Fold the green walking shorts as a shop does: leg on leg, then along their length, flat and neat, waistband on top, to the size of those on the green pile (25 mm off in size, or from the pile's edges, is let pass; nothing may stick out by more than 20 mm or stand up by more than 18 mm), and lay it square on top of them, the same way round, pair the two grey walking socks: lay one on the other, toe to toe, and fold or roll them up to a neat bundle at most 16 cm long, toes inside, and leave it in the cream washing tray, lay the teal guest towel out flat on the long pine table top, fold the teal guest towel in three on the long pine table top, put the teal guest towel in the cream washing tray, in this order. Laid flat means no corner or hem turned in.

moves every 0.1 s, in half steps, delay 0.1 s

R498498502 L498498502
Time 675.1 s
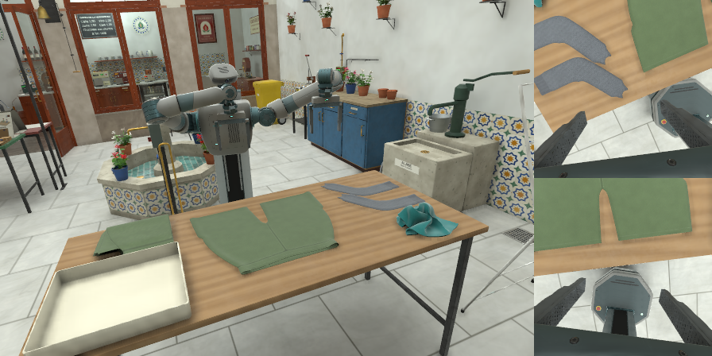C522 R453610616500600500400500492128e371555601 L568602636500600500400500492128e591550717

B501503499
B504511496
B508523492
B511534488
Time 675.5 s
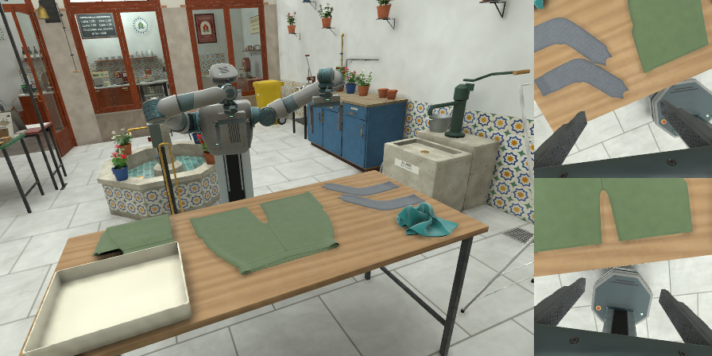C522 R454609616500600500400500492128e372555601 L568601636500600500400500492128e593550716

B515544485
B518551482
B520557480
B521561478
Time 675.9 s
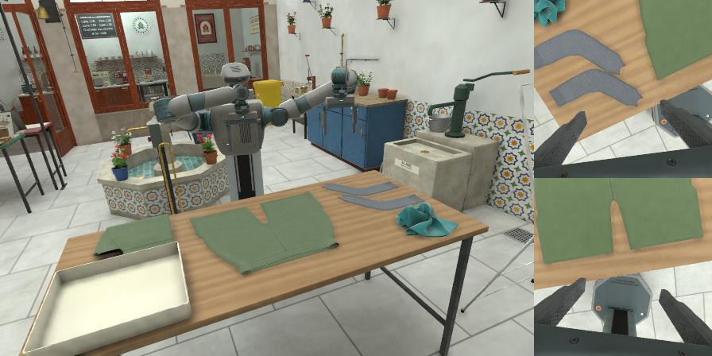C522 R470610609500600500400500497128e385555599 L585602623500600500400500497128e609550704

B522563477
B522562478
B521559479
B519554481
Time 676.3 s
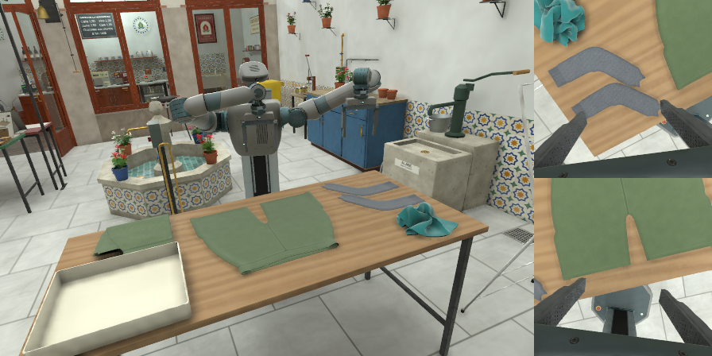C522 R489610599500600500400500504128e403555595 L605602606500600500400500503128e634550686

B516547483
B513538486
B509528490
B506516494
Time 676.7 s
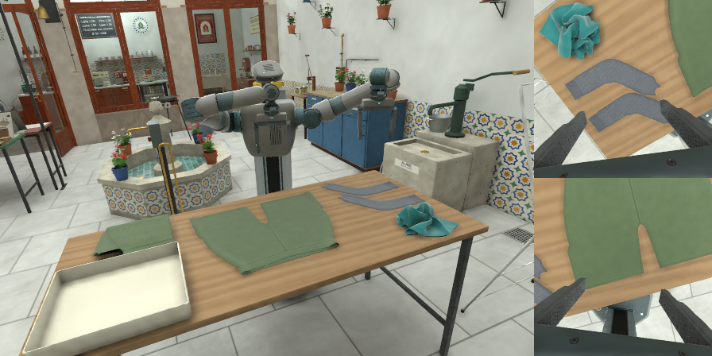C522 R502610592500600500400500508128e416555591 L618602593499600500400499508128e652549670

hold
hold
hold
hold
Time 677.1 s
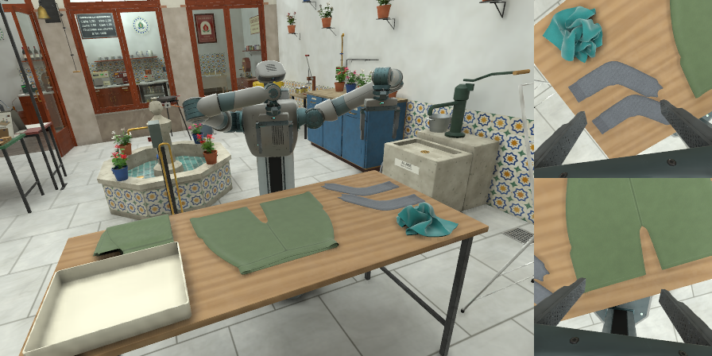C522 R502609591500600500400500509128e419555590 L619601592500600500400500509128e656549667

hold
hold
hold
hold
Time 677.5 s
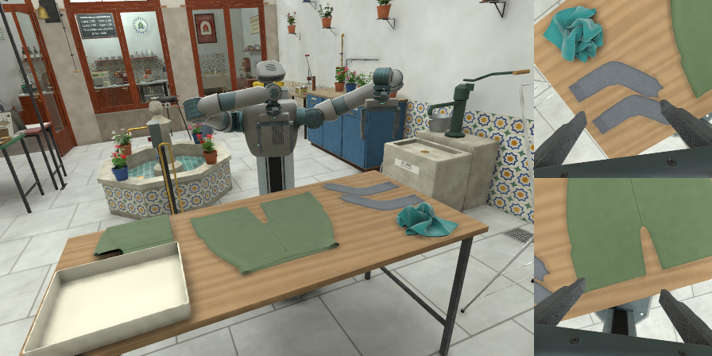C522 R503610590500600500400500509128e419555590 L620602591500600500400500509128e656550667

hold
hold
hold
R498496502 L498496502
R498486502e502490498 L498486502e498486496
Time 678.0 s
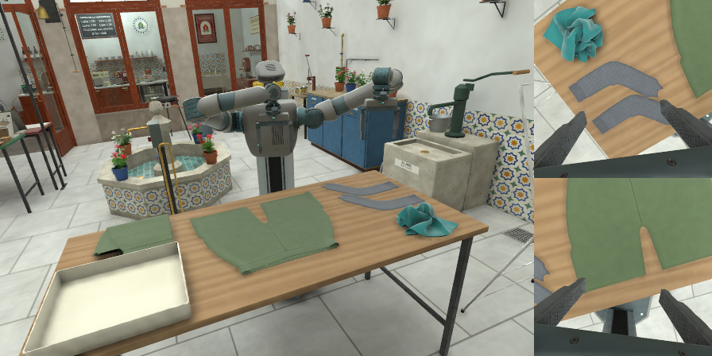C522 R503609591500600500400500509128e419555590 L619602591500600500400500509128e656550667

R498470502e502474498 L498468504e498470498
R498450504e502456500 L498450504e498452498
R498434504e504444500 L498434504e496440498
R498432504e504440500 L498430504e496436498
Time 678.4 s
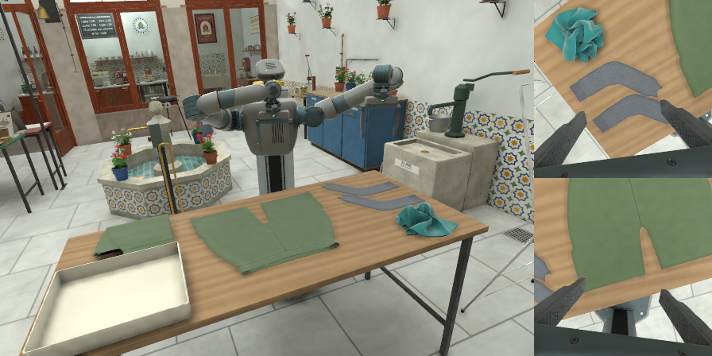C522 R503606590500600500400500509128e419552590 L619598591500600500400500509128e656546667

R498436502e502442500 L498434502e498438496
R498440502e502444498 L498438502e498440496
R498442502e502446498 L498442502e500442496
R498440502e502444498 L498440502e500440498
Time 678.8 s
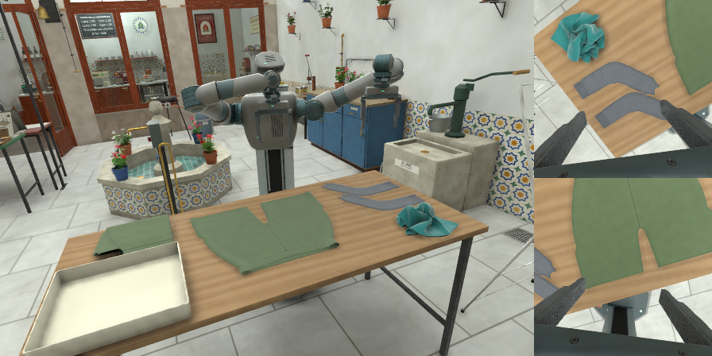C522 R503596591500600500400500509128e419542590 L619588592500600500400500509128e655536667

R498442504e502444498 L498440504e500442498
R498450504e502448498 L498448504e502446496
R498466504e502462496 L498464504e502462496
hold
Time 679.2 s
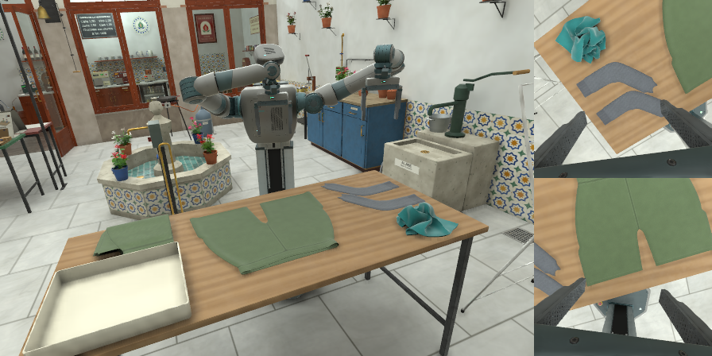C522 R503587591500600500400500509128e419533590 L619579592500600500400500509128e655527667

hold
hold
R498496502
hold
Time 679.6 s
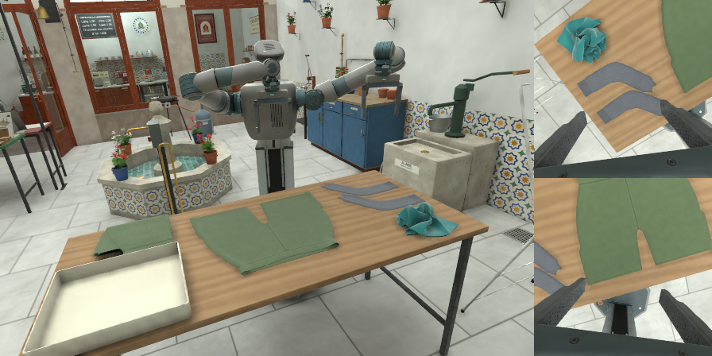C522 R503585591500600500400500509128e419530590 L619577591500600500400500509128e656525667

hold
hold
L500498502
L504502500500496502500
L508510497500494504500
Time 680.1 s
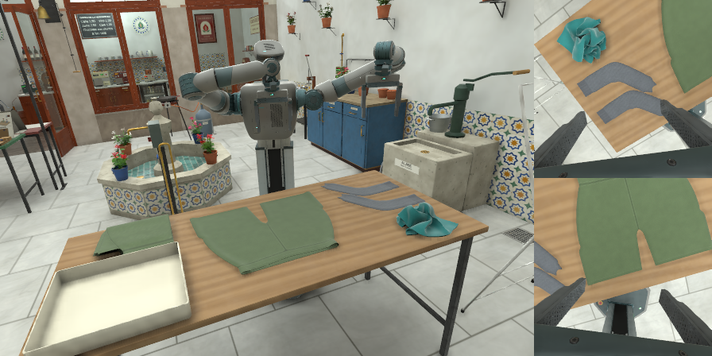C522 R503585591500600500400500509128e419530590 L619577592500600500400500509128e656525667

L514518495497490508500
L521526492497486510500e516538503
L525534488497482514500e518548506
L529544485499480516500e520556504
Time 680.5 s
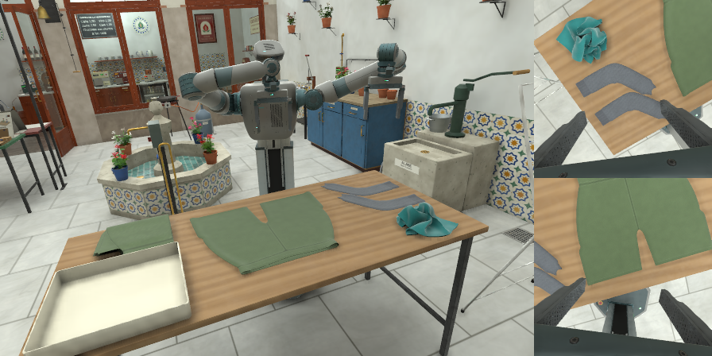C522 R503585591500600500400500509128e419530590 L621579590496600499400496504128e658529667

L532556481498478518500e520568498
L530566475500474520500e522580496
L529578470500472522500e521592490
L523590466502472524500e518598481
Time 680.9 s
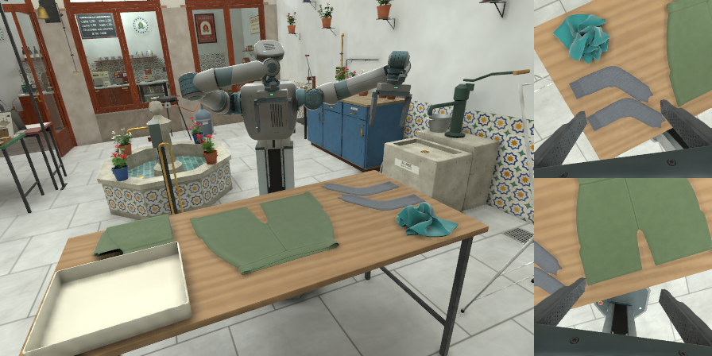C522 R503584591500600500400500509128e419530590 L627588587487599498401486492128e661539668

L516602459504472524500e514608475
L504612454506474525500e509614463
L493622447506474523500e502622454
Re504502498 L477628440508476523500e495626441
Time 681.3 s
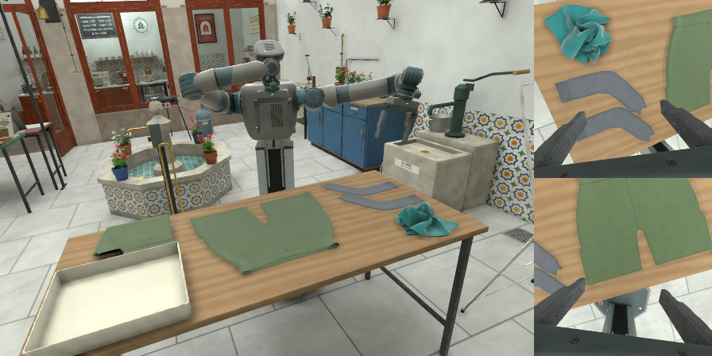C522 R503585591500600500400500509128e419530590 L630603580473596497407473477128e664555665

L462634432510478521500e486626431
L442636425512482519500e475620415
L423636417513486517500e464616402
L407630413513490513500e453606391
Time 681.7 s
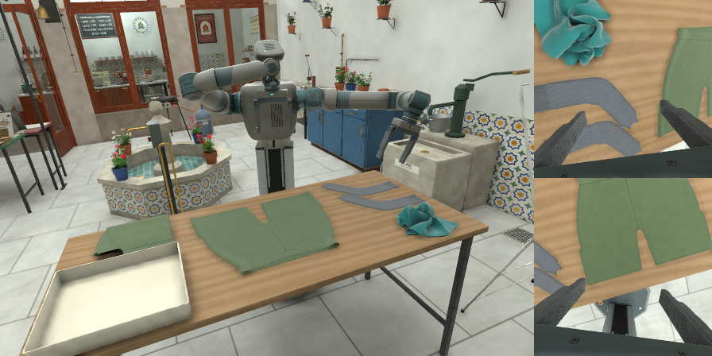C522 R503584591500600500400500509128e419530590 L626624570461592498414463464128e662574655

L393622410513492509500e442594380
L383614411514496503500e433580376
L373602410512498499500e425562371
L367590412511502493500e415548368
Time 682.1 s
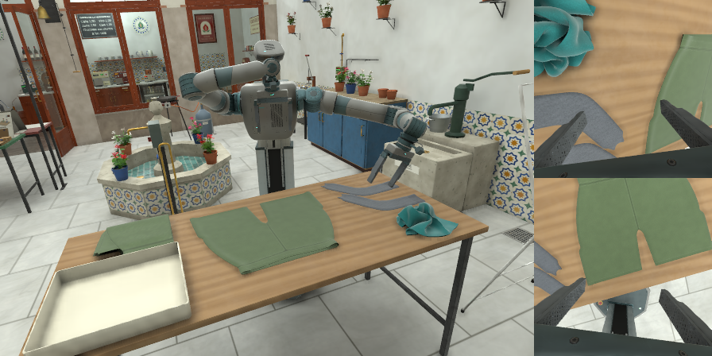C522 R503585590500600500400500509128e419530590 L611645556455589504419461456128e654590638

L367576412509502489500e409532369
L369562414505506484500e405516373
L373550416502506482500e402502377
L381538419500508478500e398490383
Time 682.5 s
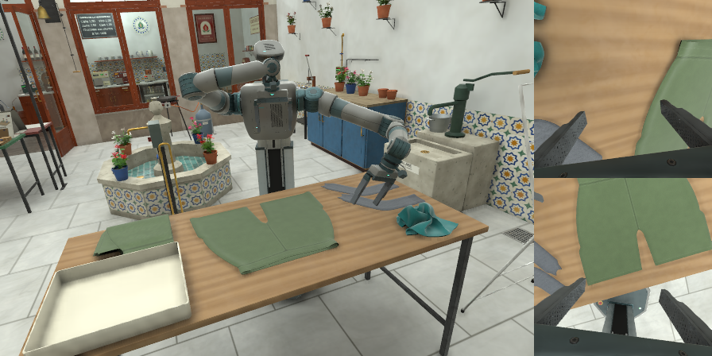C522 R503584590500600500400500509128e419530590 L590659542459591510417467455128e641596617

L390526424498508476500e397480391
L402514427494508473500e399472399
L414502428492508473500e402462409
L424494433490506473500e405458417
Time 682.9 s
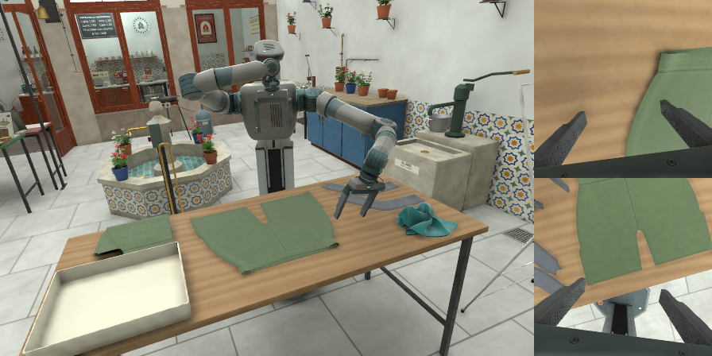C522 R503585590500600500400500509128e419530590 L572665529471595512411478459128e625594599

L435486436488506473500e410456428
L445482441486506475500e417454436
L455478446486504477500e425456445
L462476450488504479500e430464456
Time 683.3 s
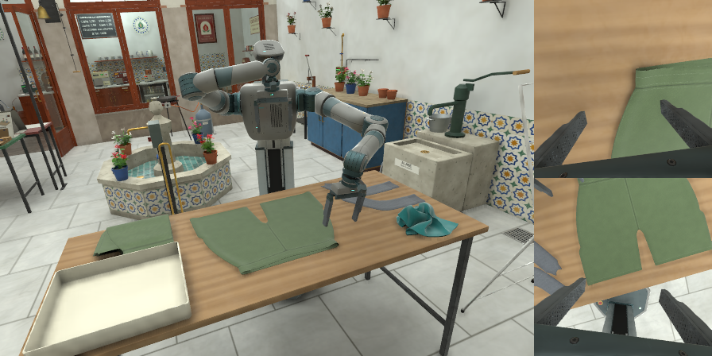C522 R503585591500600500400500509128e419530590 L562664520483598509408488463128e611587588

L470476457490502481500e437470464
L477476466489502483500e448474471
L482480474491502487500e460478478
L487484483e471486485
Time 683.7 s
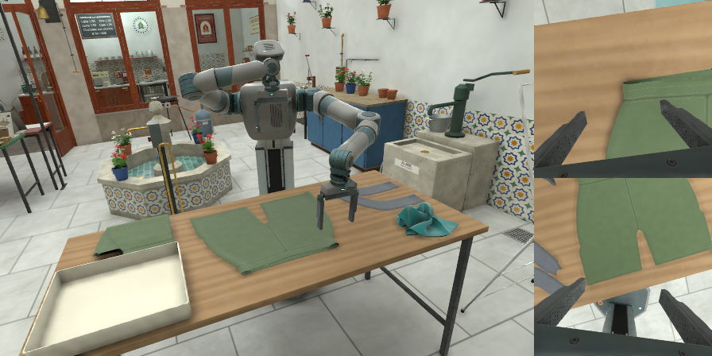C522 R503584591500600500400500509128e419530590 L556661512495600503406497465128e602581582

L493490491496502496500e479494490
Le485498493
hold
hold
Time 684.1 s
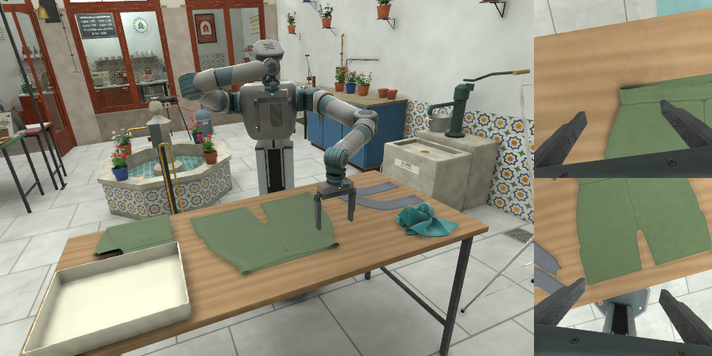C522 R503584591500600500400500509128e420530590 L554659508500600500406500466128e599579580

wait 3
L497496506
hold
hold
L498496504
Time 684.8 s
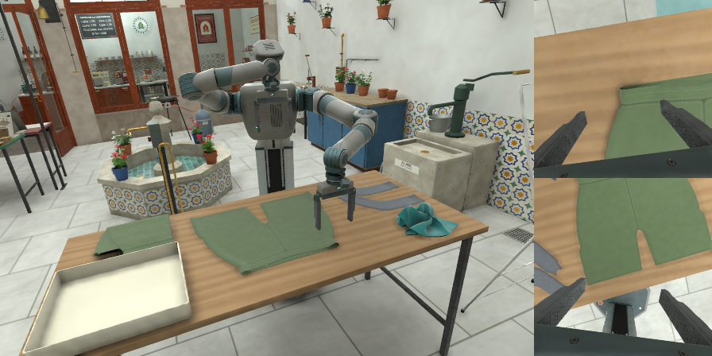C522 R503585591500600500400500509128e419530590 L554659508500600500406500466128e600579580

hold
hold
R505538508500490500460 L498500502500500500460
R513578515500480500460 L498502502500500500460
R520614522500472500460 L496506500500500500460
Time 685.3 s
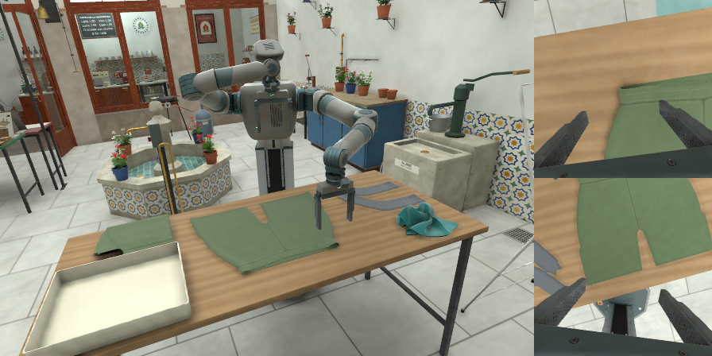C522 R503585591500600500400500508126e420530590 L554659509500600500406500466123e600579580

R522626522500470500460 L496506500500500500462
R524628524500468498468 L496506500
R522628524500468498500e522584480 L496506500
R522626524500468498500 L496506500
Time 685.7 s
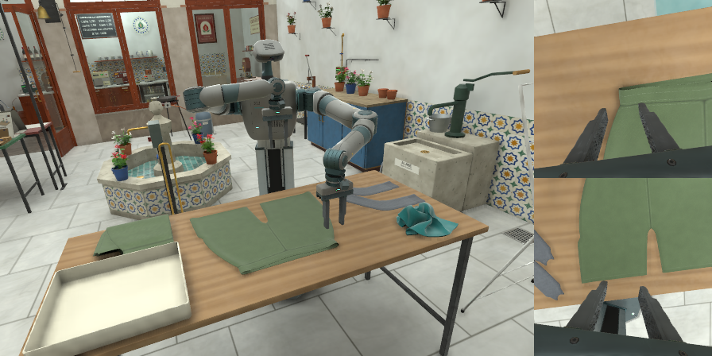C522 R507607594500600500400500490055e423543585 L554660508500600500406500466054e599579580

R522628524498468500500 L496506500
R522628524498470500500 L498506500
R526626524498470500500 L498506500
R543614532500478498500 L496510500
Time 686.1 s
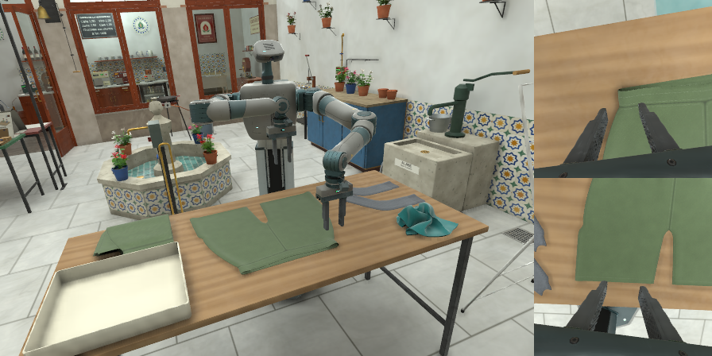C522 R510625597499600500403500475055e427556583 L554661508500600500406500466054e598580580

R565600542 L494512499
R582590549 L494516499
R590586552 L496516500
R590586552 L496518500
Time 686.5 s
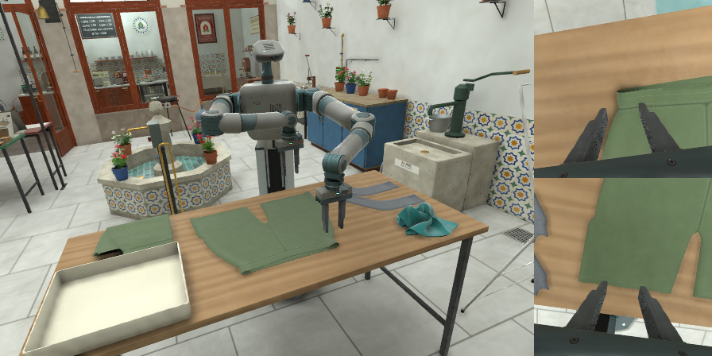C522 R521644603500600501406500466055e438568582 L553664507500600500406500466054e597582580

R590584552 L494516497
R592584552 L494516497
R586582552 L494516497
R567578542 L496522500
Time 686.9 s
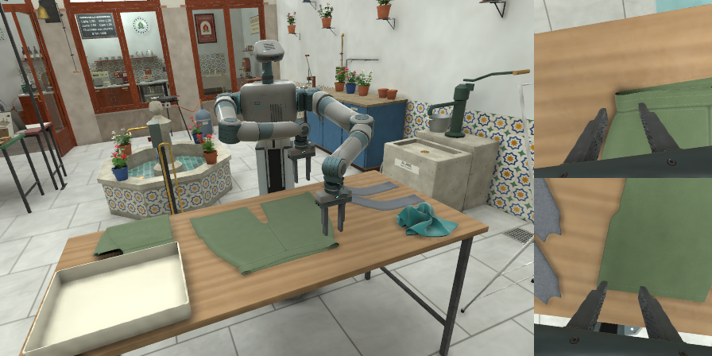C522 R534656610500600501406500466055e454578584 L552667507500600500406500466054e595583579

R542574530 L496530500
R521570518 L496534502
R509566513 L496534500
R505546508 L498524502
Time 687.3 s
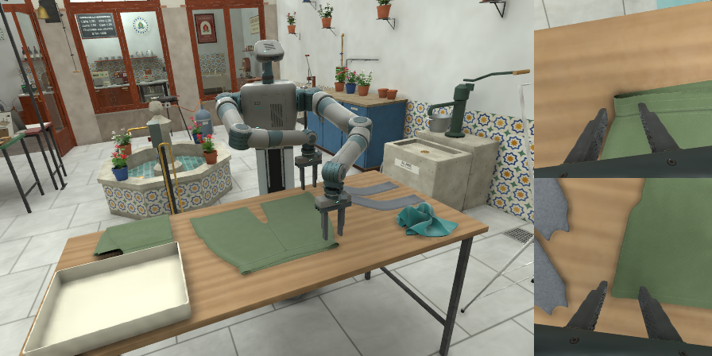C522 R543670615500600500406500466055e464587587 L552672506500600500406500466054e593586579

hold
hold
hold
L498496502
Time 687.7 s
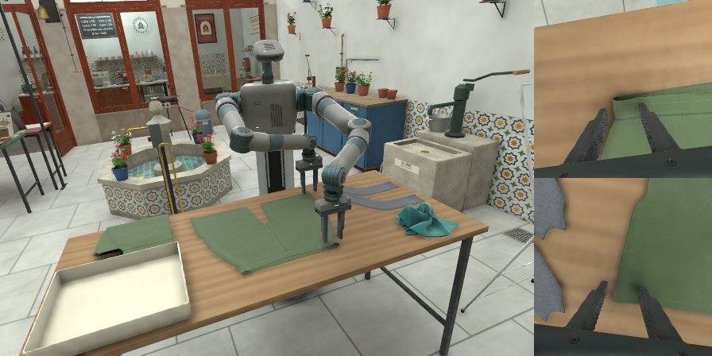C522 R544675616500600500406500466055e466591588 L552675506500600500406500466054e593588579

hold
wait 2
R498498504 L498496502
hold
hold
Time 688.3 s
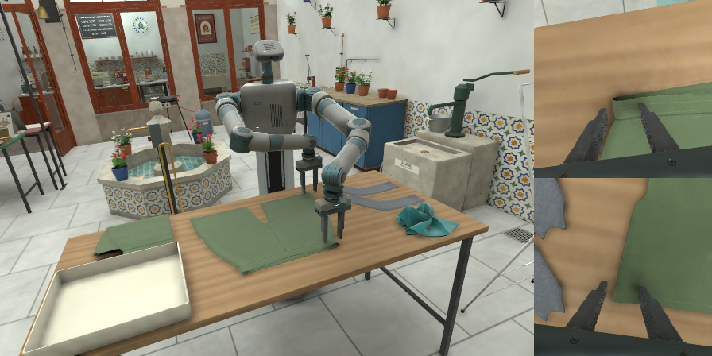C522 R544675616500600500406500466055e465591588 L552675506500600500406500466054e592588579

hold
R498504504 L498504502
R498512504 L498512502
R497518506 L498518502
R498522504 L498520502
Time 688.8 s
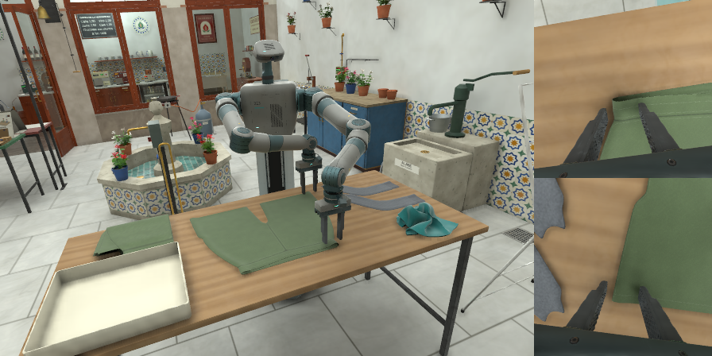C522 R543675616500600500406500466055e465591588 L552675506500600500406500466054e592588579

R498520504 L498518502e482510494
R498518504 L498516502e482508494
L498510502
R498506502
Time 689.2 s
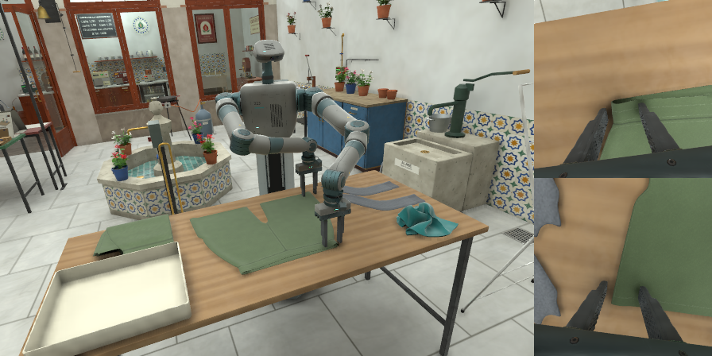C522 R543679617500600500406500466055e465593589 L552679506500600500406500466054e591590579

L498502504
hold
hold
R498500502500500500492 L498500504500498498492
hold
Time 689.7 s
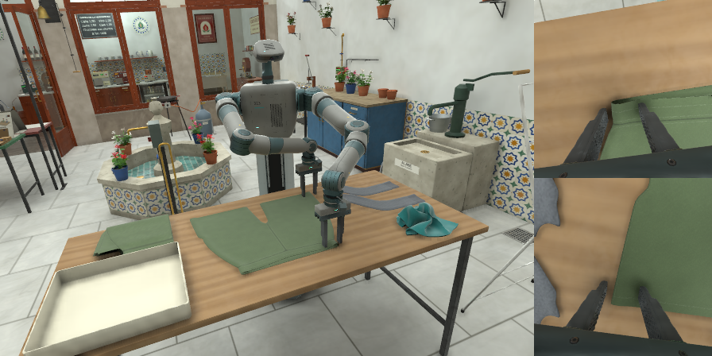C522 R543680617500600500406500466055e466593589 L552679506499600500406499466052e591590579

hold
hold
hold
R500500502500500500492 L500502502500500500490
L500502502500500500490
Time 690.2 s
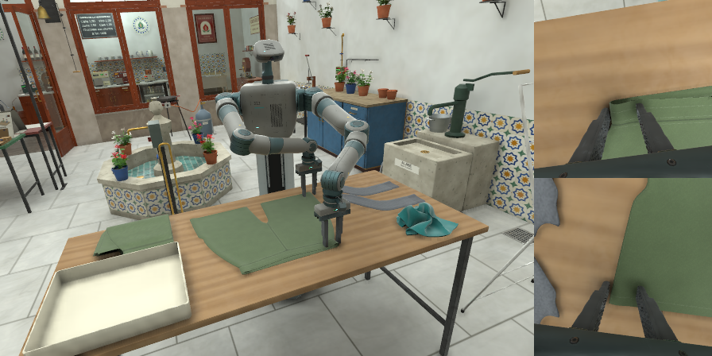C522 R543680617500600500406500466047e466593589 L552679506500600500406500465046e590590579

hold
hold
hold
R498500502500500498490 L500500504500500498494
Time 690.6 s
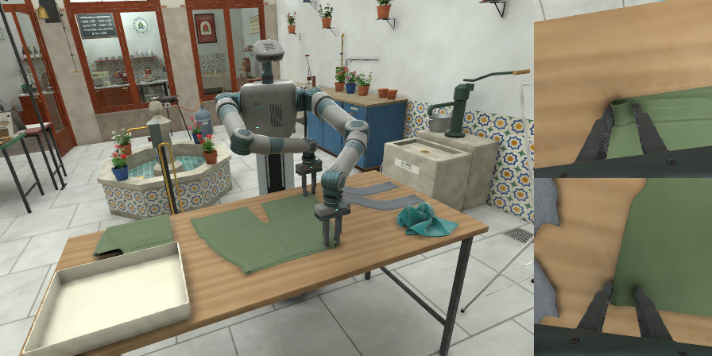C522 R543680617499600500406499466039e466593589 L551679506499600500406499466036e590590579

R500500502500500498490
hold
hold
R500500502500500500493 L502502502500500500490
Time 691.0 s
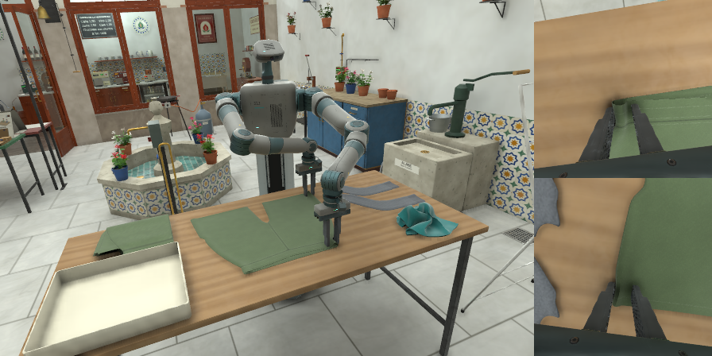C522 R543680617500600500406500466029e466593589 L551679506500600500406500466031e590590579

hold
R498502502500500500492 L502502502500500500494
L502502502500500498500
hold
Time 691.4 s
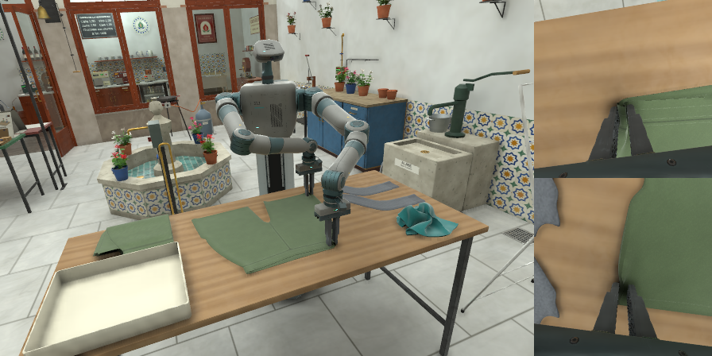C522 R543680617500600500406500466015e466593589 L551679506499600500406499466016e591590579

R498500502500500498494 L500502502500500498492
hold
hold
hold
